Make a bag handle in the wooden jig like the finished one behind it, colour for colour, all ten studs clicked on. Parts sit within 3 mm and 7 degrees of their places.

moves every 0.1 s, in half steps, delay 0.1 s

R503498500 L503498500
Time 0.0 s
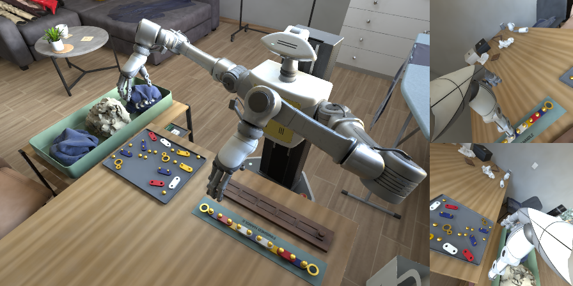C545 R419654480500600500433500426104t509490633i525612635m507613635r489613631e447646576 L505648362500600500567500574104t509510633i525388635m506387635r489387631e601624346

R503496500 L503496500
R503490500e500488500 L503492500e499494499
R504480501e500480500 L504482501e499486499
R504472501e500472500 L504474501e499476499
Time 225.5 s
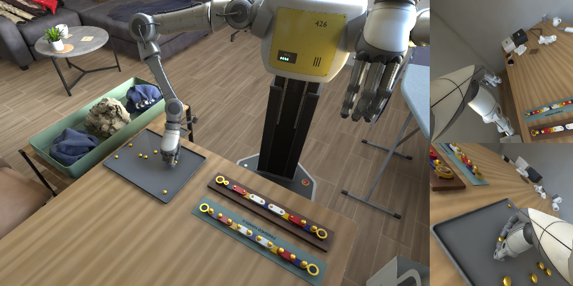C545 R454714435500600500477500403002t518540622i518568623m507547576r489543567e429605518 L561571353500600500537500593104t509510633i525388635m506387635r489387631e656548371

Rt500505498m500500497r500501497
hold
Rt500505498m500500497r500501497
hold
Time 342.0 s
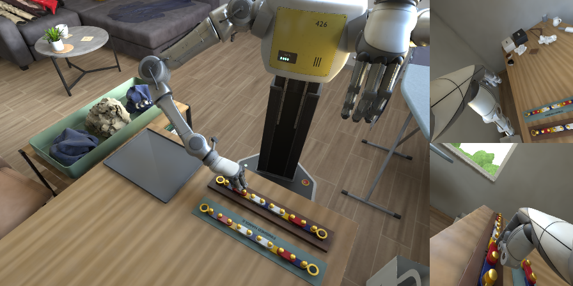C545 R521702393538590479574457448000t522547587i519549634m506547580r490543571e440632480 L561571352500600500537500593104t509510633i525388635m506387635r489387631e656548371

hold
R503496500i500501500
R506488497
R518484489i499502501
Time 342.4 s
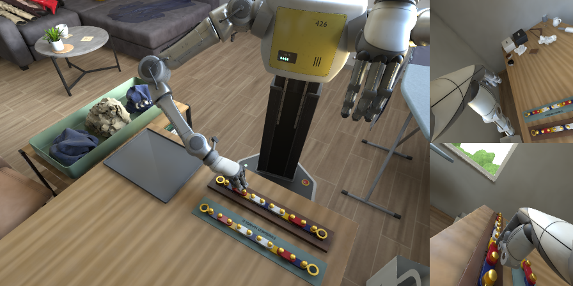C545 R521702393537590479574457448000t522547587i519550634m506547580r490543571e439631480 L561571353500600500537500593104t509510633i525388635m506387635r489387631e656548371

R530486482
R536494479i500501501
R533502479
R521508489
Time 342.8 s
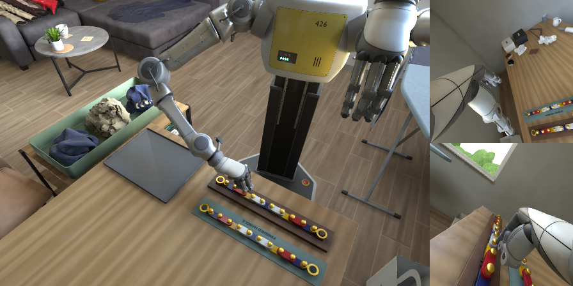C545 R526700390537590479574457448000t522547587i518552635m506547580r490543571e441631474 L561571353500600500537500593104t509510633i525388635m506387635r489387631e656548371

R508510497
R499514501
R496518504
R496522507
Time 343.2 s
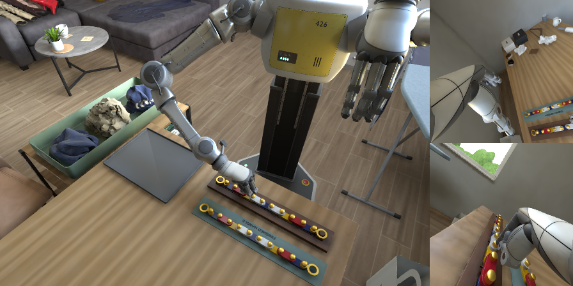C545 R529702388537590479574457448000t522547587i519551634m506547580r490543571e443633472 L561571353500600500537500593104t509510633i525388635m506387635r489387631e656548371

R497528506
R497532503i499500500
R497536503i500498499
R497538503
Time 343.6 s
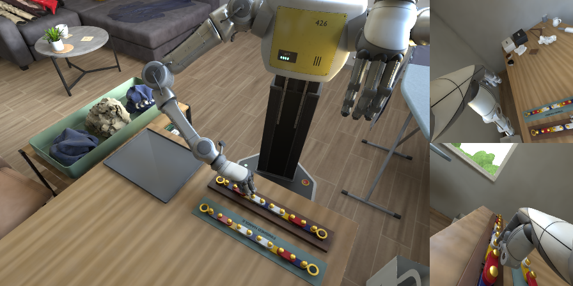C545 R528703389538590478574456449000t522547587i518554635m506547580r490543571e443635474 L561571353500600500537500593104t509510633i525388635m506387635r489387631e656548371

R499534501i500497499
R503524500i500496499
R506512497i501495499
R507506495i501494498
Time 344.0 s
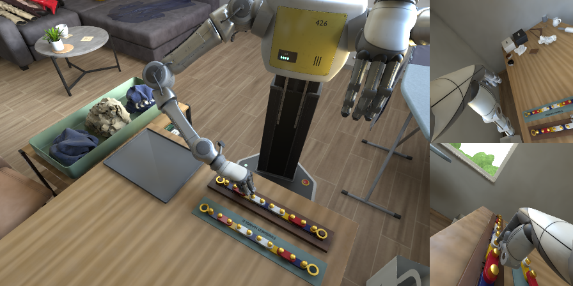C545 R528703389539590478574456449000t522547587i518555636m506547580r490543571e443635474 L561571353500600500537500593104t509510633i525388635m506387635r489387631e656548371

R508502497i501493498
R506502500i501494498
hold
hold
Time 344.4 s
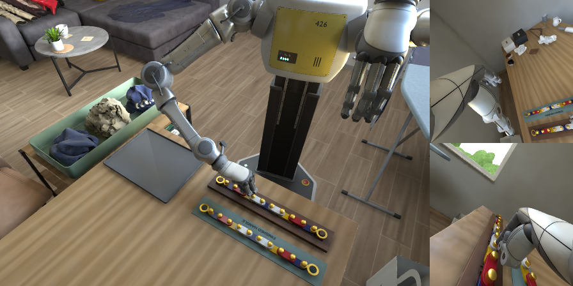C545 R529702388538590479574457448000t522547587i519551634m506547580r490543571e443634473 L561571352500600500537500593104t509510633i525388635m506387635r489387631e656548371

hold
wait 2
R501494501i500498499
R506486500
R519484491
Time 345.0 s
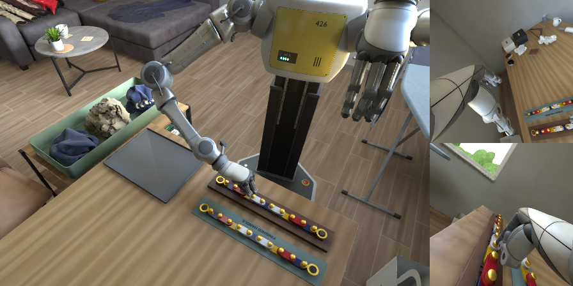C545 R529702388537590479574457448000t522547587i519549634m506547580r490543571e443633472 L561571353500600500537500593104t509510633i525388635m506387635r489387631e656548371

R530488482
R537496477i499505502
R535504480
R522506488i500502501
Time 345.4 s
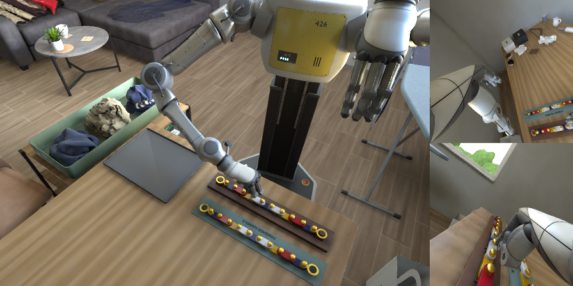C545 R534700384537590479574458448000t522547587i519548633m506547580r490543571e445632467 L561571353500600500537500593104t509510633i525388635m506387635r489387631e656548371

R507508498i500501500
R499514504
R497518506
R496522504i499502501
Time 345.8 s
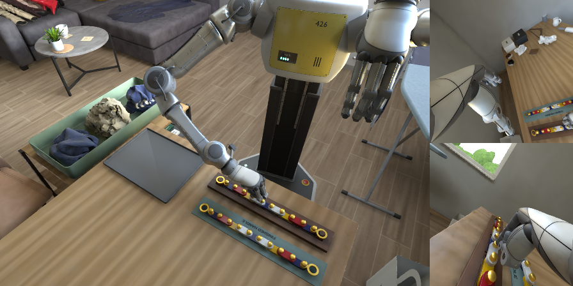C545 R537702383537590479574457448000t522547587i519551634m506547580r490543571e447634465 L561571353500600500537500593104t509510633i525388635m506387635r489387631e656548371

R496530504i499503501
R496536504i500501500
R496538502i500498499
R497536500i501492498
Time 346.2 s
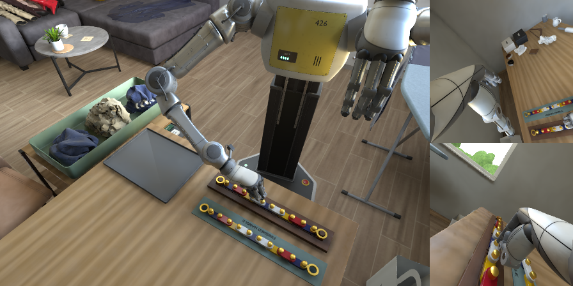C545 R536703384538590478574456449000t522547587i518557636m506547580r490543571e447636467 L561571353500600500537500593104t509510633i525388635m506387635r489387631e656548371

hold
R503524497
R504514496i502489497
R507506495
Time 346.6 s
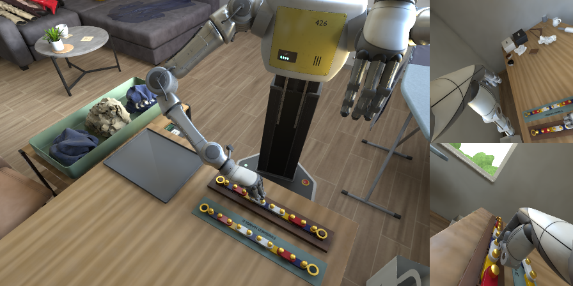C545 R536703384539589478573455449000t522547587i518558636m506547580r490543571e447637467 L561571353500600500537500593104t509510633i525388635m506387635r489387631e656548371

R507502495i502491497
R504500498
R500502503
Ri500496499
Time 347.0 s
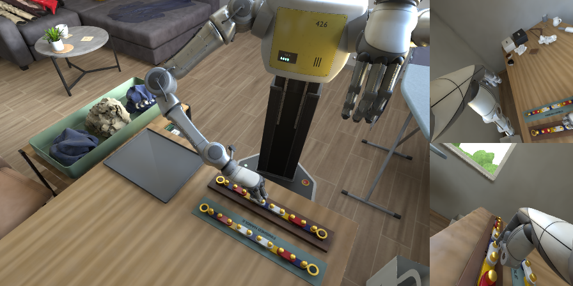C545 R537702382538590479574457448000t522547587i519549634m506547580r490543571e447635465 L561571352500600500537500593104t509510633i525388635m506387635r489387631e656548371

hold
R500502503i500497499
R501496501i500497499
R504488498
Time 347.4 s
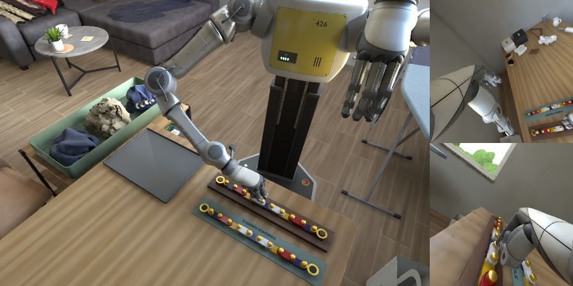C545 R537702383537590479574457448000t522547587i519550634m506547580r490543571e447635465 L561571353500600500537500593104t509510633i525388635m506387635r489387631e656548371

R517484491i499500500
R529486483i500502501
R535494480
R533502482i500503501
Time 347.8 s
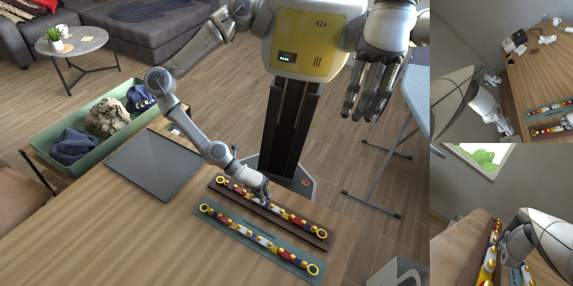C545 R540700380537590479574457448000t522547587i519549634m506547580r490543571e448633461 L561571353500600500537500593104t509510633i525388635m506387635r489387631e656548371

R519508488
R508510497
R497514503
R496518504
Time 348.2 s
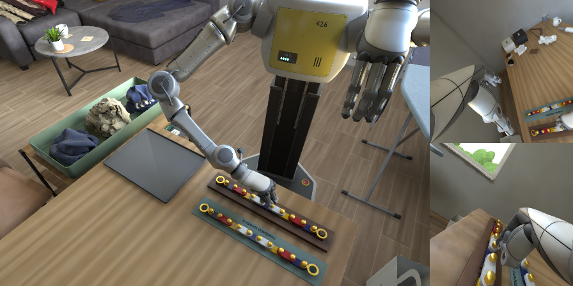C545 R545701377537591479574458448000t522547587i519550634m506547580r490543571e451635458 L561571352500600500537500593104t509510633i525388635m506387635r489387631e656548371

R495522506
R495528506i499501500
R496534504501500501500i499500500
R496538502i500498499
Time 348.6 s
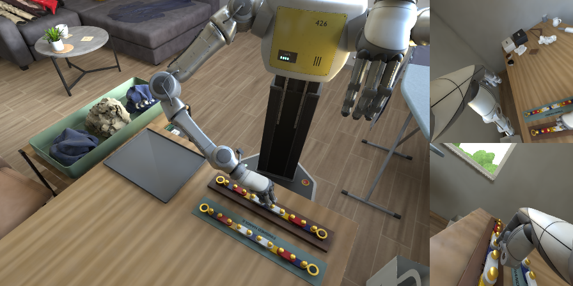C545 R544703378538590478574456449000t522547587i519554635m506547580r490543571e452637459 L561571353500600500537500593104t509510633i525388635m506387635r489387631e656548371

hold
R497534500i500496499
R501524499i500495498
R504514496i501494498
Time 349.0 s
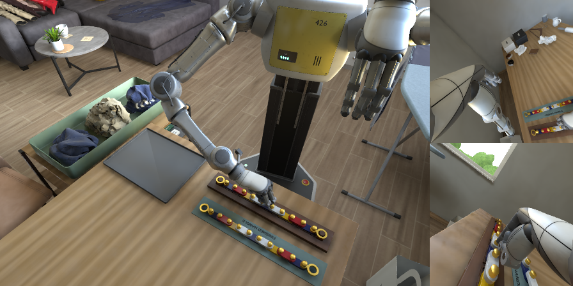C545 R543703379539589478574455449000t522547587i518556636m506547580r490543571e452638460 L561571353500600500537500593104t509510633i525388635m506387635r489387631e656548371

R507506495
R507502495i501491497
R504502498i501492497
Ri501495498
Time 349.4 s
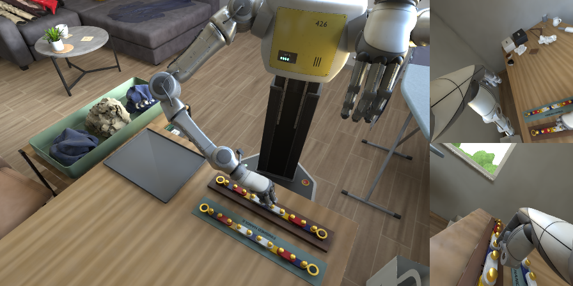C545 R544702378538590479574457448000t522547587i519552634m506547580r490543571e452636458 L561571352500600500537500593104t509510633i525388635m506387635r489387631e656548371

hold
Ri500498499
hold
R501496501i500498500
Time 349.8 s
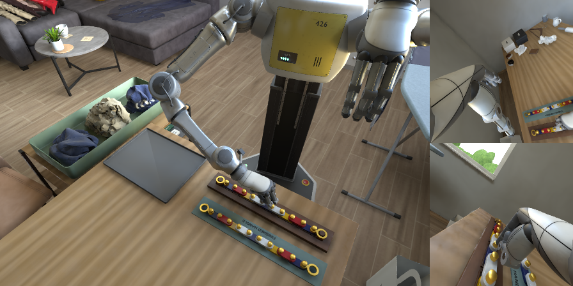C545 R545702377537590479574457448000t522547587i519551634m506547580r490543571e452636458 L561571353500600500537500593104t509510633i525388635m506387635r489387631e656548371

R504488498i500499500
R518484489i500499500
R530486482i500501501
R537494480i500502501
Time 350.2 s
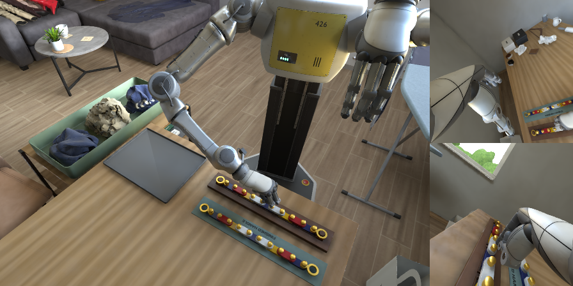C545 R547700376537590479574457448000t522547587i519550634m506547580r490543571e452634456 L561571353500600500537500593104t509510633i525388635m506387635r489387631e656548371

R533502482
R519508488
R506510497
R499514504
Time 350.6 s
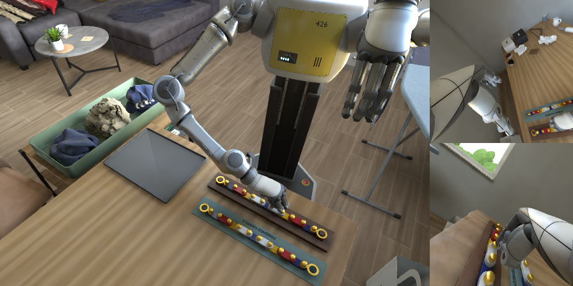C545 R552701372537591479574458448000t522547587i519552635m506547580r490543571e456635450 L561571352500600500537500593104t509510633i525388635m506387635r489387631e656548371

R496518504
R495522506
R495528506
R494534503i500497499
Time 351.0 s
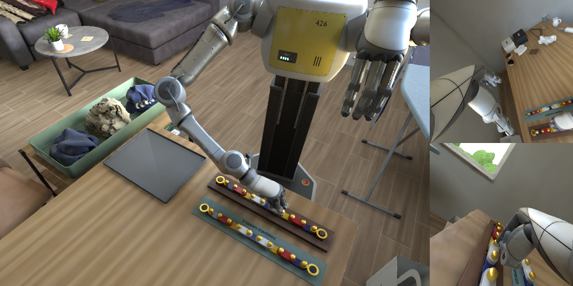C545 R552702373538590478574457449000t522547587i518556636m506547580r490543571e457637452 L561571353500600500537500593104t509510633i525388635m506387635r489387631e656548371

R496536502
R497536500i500494498
R497534500
R500524497
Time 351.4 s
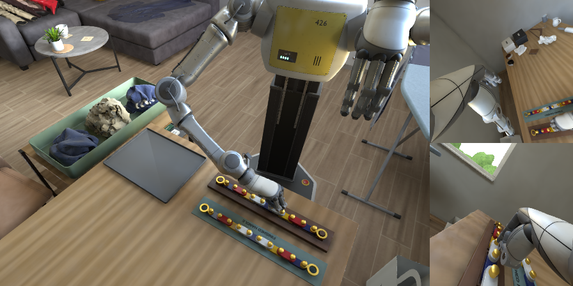C545 R551703373539589478574455449000t522547587i517558636m506547580r490543571e457639453 L561571354500600500537500593104t509510633i525388635m506387635r489387631e656548371

R504514496
R507506493i501491497
R507502495i501492497
R504502498i501491497
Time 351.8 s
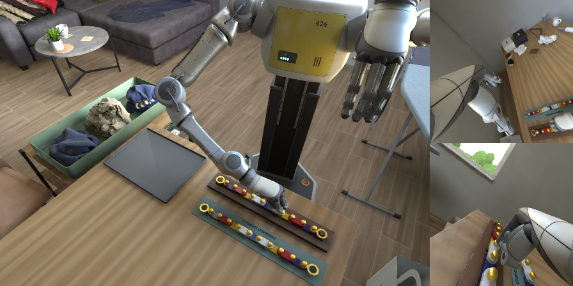C545 R552702372538590479574456449000t522547587i518554635m506547580r490543571e457638452 L561571352500600500537500593104t509510633i525388635m506387635r489387631e656548371

Ri501494498
Ri501494498
Ri501494498
hold
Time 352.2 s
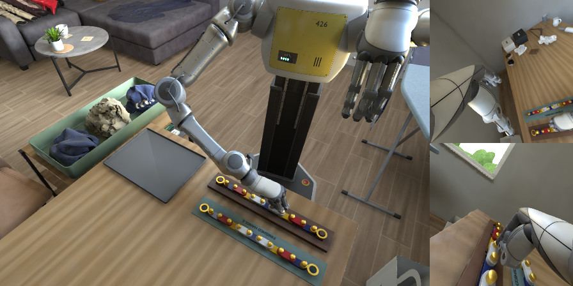C545 R553702372537590479574457448000t522547587i519550634m506547580r490543571e457637451 L561571353500600500537500593104t509510633i525388635m506387635r489387631e656548371

R499498501
R501490501i501496498
R511484494i500497499
R526484483i499502501
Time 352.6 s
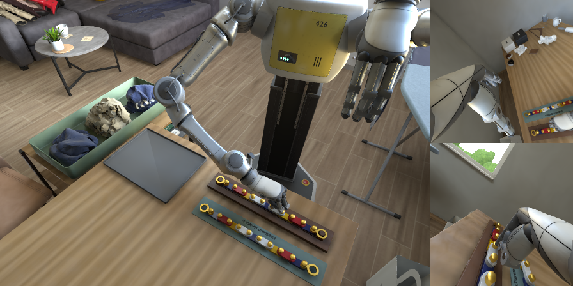C545 R553701372537590479574457448000t522547587i520545632m506547580r490543571e457636450 L561571352500600500537500593104t509510633i525388635m506387635r489387631e656548371

R536492479i499505502
R536500479
R523506486
R510510495i500502501
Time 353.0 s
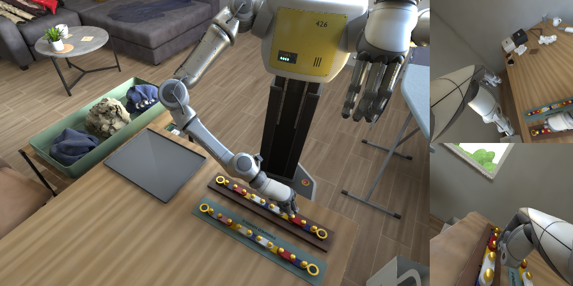C545 R560700367537590479574458448000t522547587i519549634m506547580r490543571e461635445 L561571352500600500537500593104t509510633i525388635m506387635r489387631e656548371

R500512503
R496516504
R495520506
R495526506
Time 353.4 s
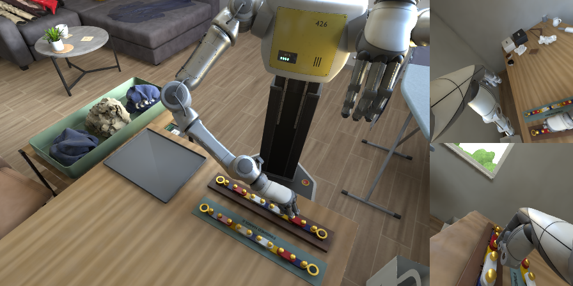C545 R560702367538590479574457448000t522547587i519553635m506547580r490543571e463637444 L561571353500600500537500593104t509510633i525388635m506387635r489387631e656548371

R496532504i500498499
R497536503
R497538503
R497538500i501492497
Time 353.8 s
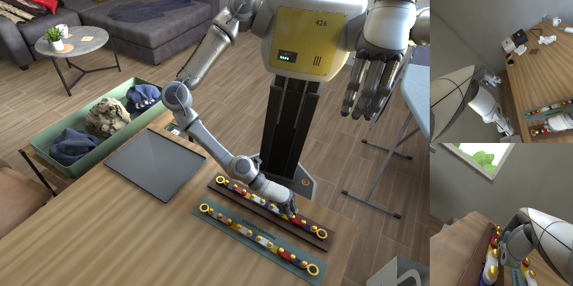C545 R559703368539589478574455449000t522547587i518558636m506547580r490543571e463639446 L561571353500600500537500593104t509510633i525388635m506387635r489387631e656548371

R500528497i502489497
R504516496i502487496
R508508494i502487496
R507502495i501491497
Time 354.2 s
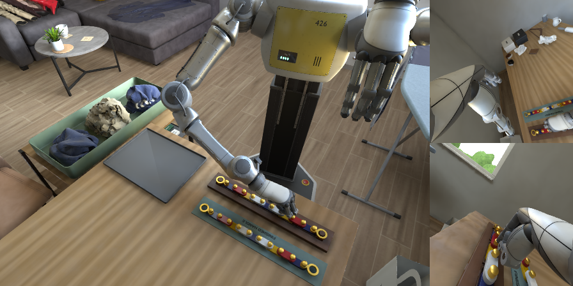C545 R560703367539590478574456449000t522547587i518555636m506547580r490543571e463640447 L561571353500600500537500593104t509510633i525388635m506387635r489387631e656548371

R504502498i501492497
hold
Ri500496499
R497502503
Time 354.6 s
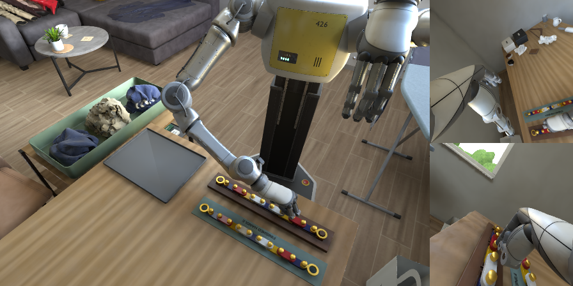C545 R561702366538590479574457448000t522547587i519549634m506547580r490543571e464638444 L561571352500600500537500593104t509510633i525388635m506387635r489387631e656548371

hold
R499498501i500497499
R501490501
R511484494
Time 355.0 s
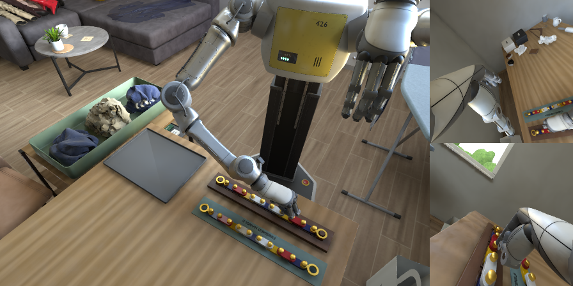C545 R560702367537590479574457448000t522547587i519549633m506547580r490543571e463637444 L561571352500600500537500593104t509510633i525388635m506387635r489387631e656548371

R526484483i500502501
R535492480
R535500480i500502501
R523506486i499502501
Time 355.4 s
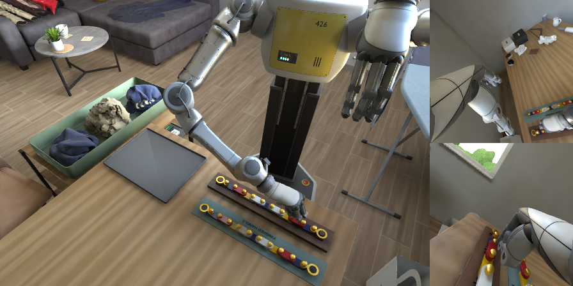C545 R566700363537591479574458448000t522547587i519550634m506547580r490543571e466636440 L561571353500600500537500593104t509510633i525388635m506387635r489387631e656548371

R510508495
R500512503
R496516504
R495520506
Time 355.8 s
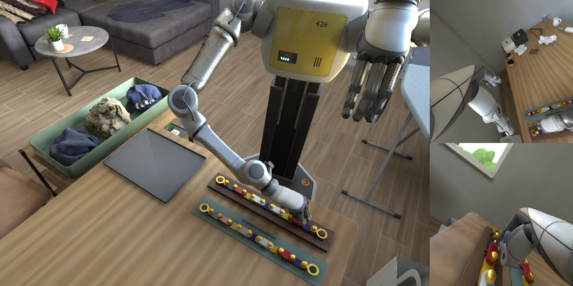C545 R568702361537590479574457448000t522547587i519550634m506547580r490543571e470637438 L561571353500600500537500593104t509510633i525388635m506387635r489387631e656548371

R495526506i500501501
R494532503i500501500
R496536502i500499500
R497538500i500498500
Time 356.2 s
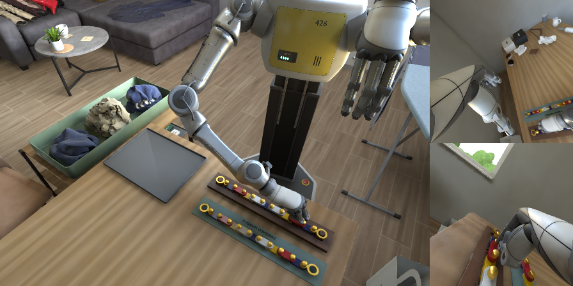C545 R567703362538590478574456449000t522547587i518556636m506547580r490543571e470639440 L561571353500600500537500593104t509510633i525388635m506387635r489387631e656548371

R497538500i501493498
R501528499i501495499
R505516494i501494498
R508508494i501493498
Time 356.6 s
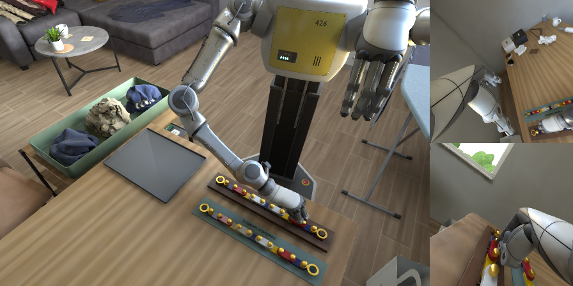C545 R567703363539589478574455449000t522547587i518556636m506547580r490543571e470640441 L561571353500600500537500593104t509510633i525388635m506387635r489387631e656548371

R507502495
R504500498
Ri500497499
Ri500498499
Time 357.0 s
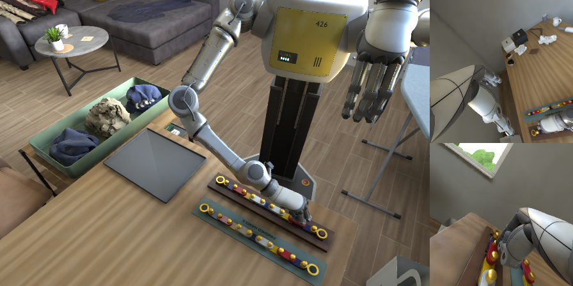C545 R568702361538590479574457448000t522547587i519550634m506547580r490543571e470638439 L561571352500600500537500593104t509510633i525388635m506387635r489387631e656548371

Ri500499500
hold
R500498503
R501490501i500501500
R512484492
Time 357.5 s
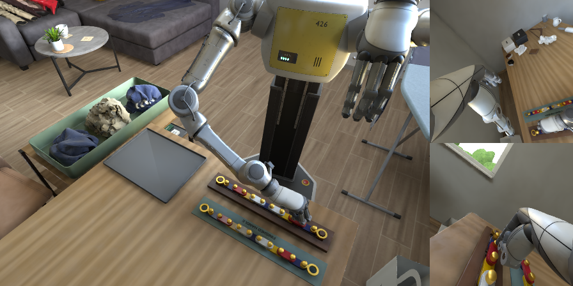C545 R568702361537590479574457448000t522547587i519550634m506547580r490543571e470638438 L561571353500600500537500593104t509510633i525388635m506387635r489387631e656548371

R526484483i500502501
R535492480
R535500480
R523506486
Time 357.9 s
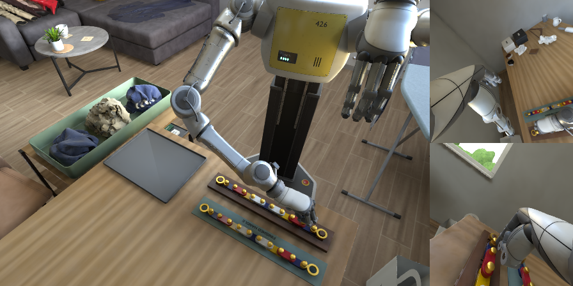C545 R573700358537590479574458448000t522547587i519552635m506547580r490543571e474636434 L561571352500600500537500593104t509510633i525388635m506387635r489387631e656548371

R510508495
R499512501
R495516506
R495520506
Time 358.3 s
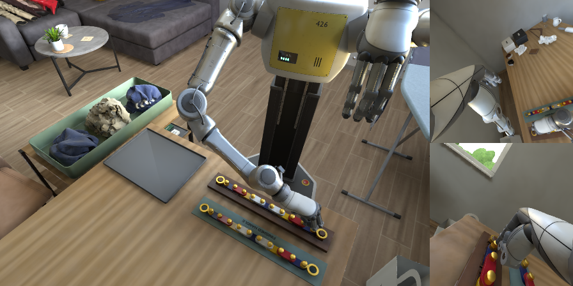C545 R576702356537591479574458448000t522547587i519552635m506547580r490543571e478638433 L561571352500600500537500593104t509510633i525388635m506387635r489387631e656548371

R495526506i500499500
R494532503
R494536503i500496499
R497536503i500496499
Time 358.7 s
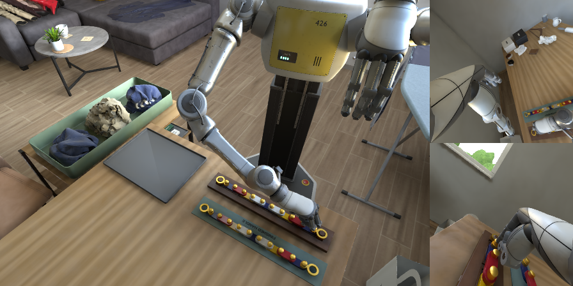C545 R575703357538590478574456449000t522547587i518556636m506547580r490543571e478640435 L561571353500600500537500593104t509510633i525388635m506387635r489387631e656548371

R496536502i500494498
R500528497
R504516496
R507508493i502488496
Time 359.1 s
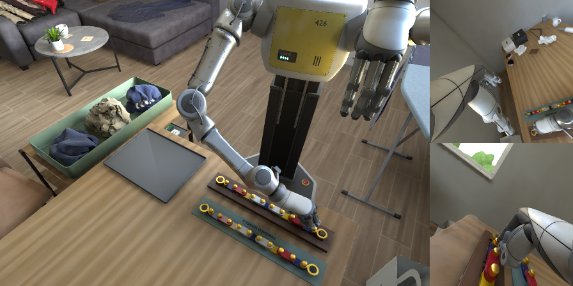C545 R575703357539589478573455449000t522547587i517559637m506547580r490543571e477641436 L561571353500600500537500593104t509510633i525388635m506387635r489387631e656548371

R507502495i502488496
R504502498
Ri501494498
Ri501493497
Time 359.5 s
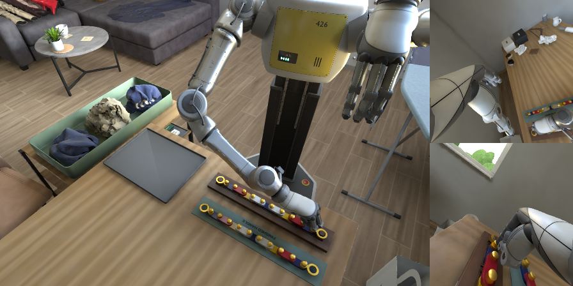C545 R576702356538590479574457448000t522547587i519551634m506547580r490543571e478639433 L561571352500600500537500593104t509510633i525388635m506387635r489387631e656548371

Ri501494498
hold
R497498503i501494498
R497488503i501495498
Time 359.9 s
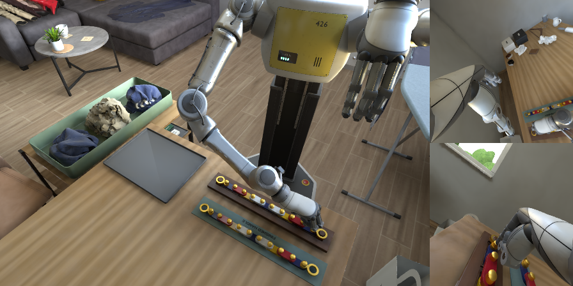C545 R576702356537590479574457448000t522547587i519550634m506547580r490543571e478638433 L561571353500600500537500593104t509510633i525388635m506387635r489387631e656548371

R500470503500504503500
R501454501503508506500i500501500
R502438504505512510500e485416457
R503426508508514512500e488386445
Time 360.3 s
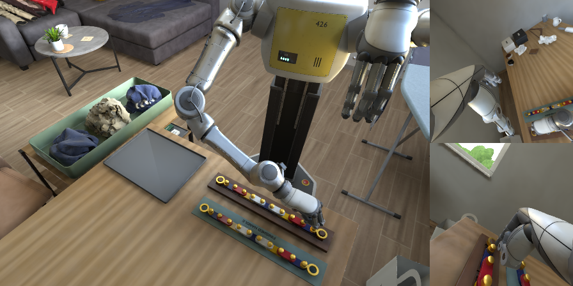C545 R576697356535591479573459446000t522547587i520547633m506547580r490543571e475633431 L561571352500600500537500593104t509510633i525388635m506387635r489387631e656548371

R501414517508516512500i500502501e491366445
R499408531509518514500
R497424551509518514500
R496450572510518512500i499503501
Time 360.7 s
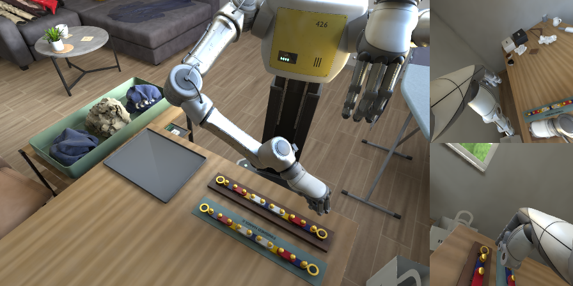C545 R576680359524595480569469435000t522547587i519549633m506547580r490543571e473606420 L561571352500600500537500593104t509510633i525388635m506387635r489387631e656548371

R493474575512518514500
R495490568512516514500
R498500555512514511500e522464485
R499502543509512508500
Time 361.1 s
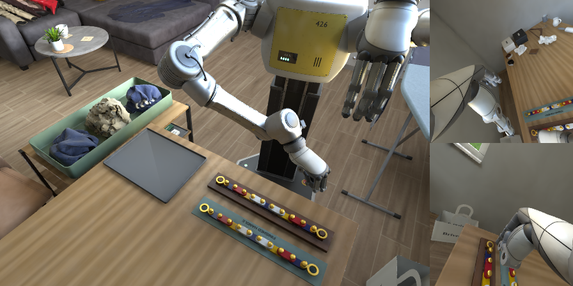C545 R574673374513598485562480424000t522547587i519551634m506547580r490543571e474590417 L561571353500600500537500593104t509510633i525388635m506387635r489387631e656548371

R498498526
R499500513503502503500
R499498504
hold
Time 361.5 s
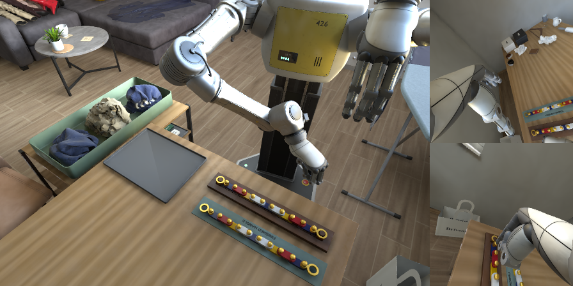C545 R574673380509599489558486420000t522547587i519551634m506547580r490543571e476587416 L561571352500600500537500593104t509510633i525388635m506387635r489387631e656548371

hold
Rt500501504i499506502m500500502
Rt497497524i499523505m500502517r500499508
Rt492476543i500544504m499517539r499505533
